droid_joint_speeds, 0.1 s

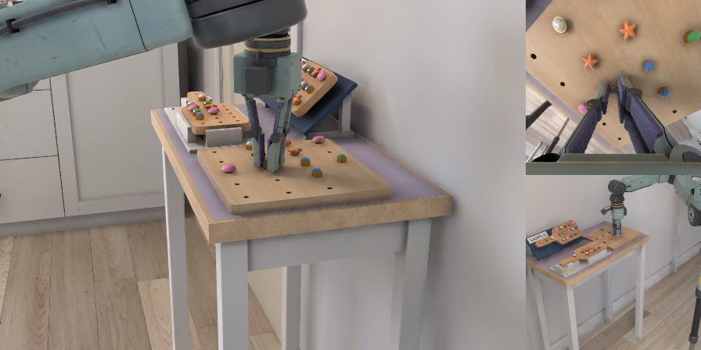R joints 39 106 -87 117 -75 86 22, 625 155 20, 0 0 -100, 83 -56 0, 12. Torso joints 543. Camera 412 -730 317, 21 92 -34, 97 -23 0

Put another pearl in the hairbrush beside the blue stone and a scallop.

[0.01, 0.00, 0.11, -0.03, 0.05, 0.10, -0.01, 1.00, 0.007]
